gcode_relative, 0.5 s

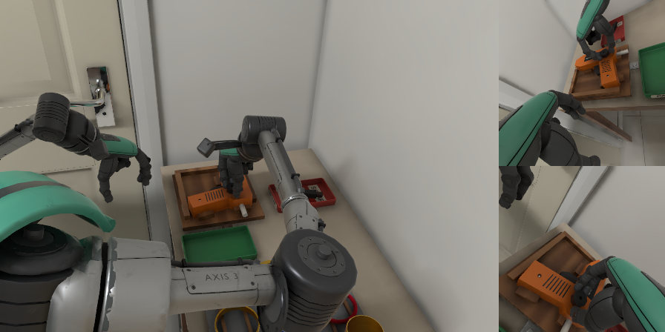R 563 -104 58, -2 -1 -100, 57 82 -2, 21, tips 14 29 124, 24 64 125, 7 65 126, -10 40 66, -22 39 59. L 406 49 93, 0 0 -100, -98 18 0, 66, tips 15 -6 124, 24 -88 125, 7 -87 125, -10 -40 66, -21 -39 59. Base. Camera -71 -519 659, 70 41 -58, 53 -85 3

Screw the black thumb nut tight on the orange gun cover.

T1 G91 G1 X-0.1 Y0.7 Z-0.3 A-0.7 B-0.9 C-54.9 S5.0
T1 M100 (thumb) 1.1 0.5 -0.5
T1 M100 (index) -0.4 -1.4 0.5
T1 M100 (middle) -0.9 -1.0 -0.6
T2 G91 G1 X0.0 Y0.0 Z0.0 A0.0 B0.0 C0.0 S66.6
